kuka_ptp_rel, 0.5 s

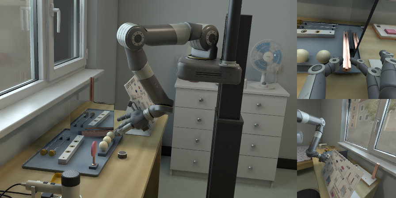R joints -41 84 -5 134 63 -100 147, 443 74 50, 82 -6 -56, -5 -100 5, 15, tips 0 -20 175, 30 103 173, 0 18 177, -30 101 173. Torso joints 903. Base. Camera 86 1724 653, 12 -96 -25, -99 -14 5

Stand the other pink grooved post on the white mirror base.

PTP_REL {A1 0.87, A2 -9.92, A3 5.42, A4 5.05, A5 4.76, A6 1.32, A7 7.13}
GRIP(0.0)
SET_index({index_x 0.0, index_y -4.3, index_z 1.8})
SET_ring({ring_x 0.0, ring_y -2.4, ring_z 0.6})
